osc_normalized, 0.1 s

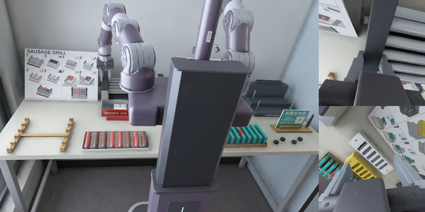R 493 -186 1100, 0 0 -100, 87 -50 0, 94. L 548 344 977, 0 0 -100, 1 -100 0, 35. Base. Camera -726 242 1610, 83 -16 -53, -12 -99 10

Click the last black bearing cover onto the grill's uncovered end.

[-0.003, -0.004, 0.001, 0.000, 0.000, 0.000, -1.00, 0.000, 0.000, -0.034, 0.000, 0.000, 0.000, 0.46, 0.000, 0.000, 0.000]
